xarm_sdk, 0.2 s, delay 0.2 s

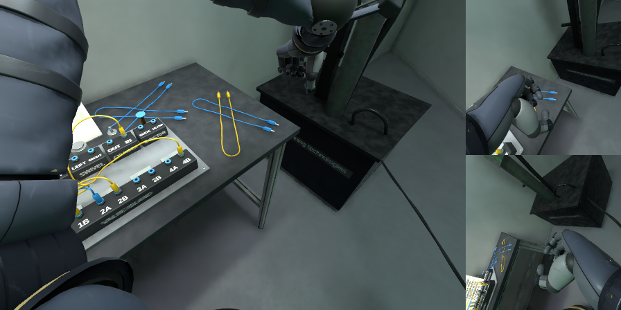R 581 -364 102, -14 98 -13, 91 8 -40, 13, tips 17 27 107, 18 67 107, 6 43 75, -10 40 66, -21 39 59. L 602 89 244, 9 -14 -99, -85 -53 0, 13, tips 18 -27 106, 17 -67 108, 6 -44 74, -10 -40 66, -22 -39 60. Base. Head 26 49. Camera 121 34 526, 59 29 -75, 44 -90 0
right.set_servo_cartesian([581.0, -363.5, 101.8, -107.8, -65.4, 24.6])
right.set_gripper_position(114)
right.move_thumb(17.1, 27.2, 106.8)
right.move_index(17.6, 66.7, 107.4)
right.move_middle(6.4, 43.5, 74.6)
right.move_ring(-10.0, 40.0, 65.6)
right.move_little(-21.3, 39.1, 59.3)
left.set_servo_cartesian([601.8, 88.7, 243.7, -179.9, -9.9, -58.1])
left.set_gripper_position(112)
left.move_thumb(17.6, -27.5, 106.0)
left.move_index(17.2, -66.7, 108.2)
left.move_middle(6.4, -43.5, 74.0)
left.move_ring(-10.0, -40.1, 66.0)
left.move_little(-21.6, -38.8, 59.9)
base.move(0.0, 0.0, 0.0)
head.move(25.9, 48.8)

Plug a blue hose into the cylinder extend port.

right.set_servo_cartesian([580.4, -363.3, 102.5, -107.9, -65.5, 24.7])
right.set_gripper_position(113)
right.move_thumb(17.1, 27.0, 106.9)
right.move_middle(6.4, 43.5, 74.7)
right.move_ring(-10.0, 40.1, 65.9)
right.move_little(-20.6, 39.4, 60.0)
left.set_servo_cartesian([601.2, 88.8, 244.1, -179.9, -9.9, -58.1])
left.set_gripper_position(117)
left.move_thumb(17.6, -26.8, 106.4)
left.move_index(17.0, -66.6, 108.1)
left.move_middle(6.4, -43.6, 74.2)
left.move_ring(-10.0, -40.2, 65.6)
left.move_little(-21.4, -38.8, 60.0)
base.move(101.4, 0.1, 0.1)
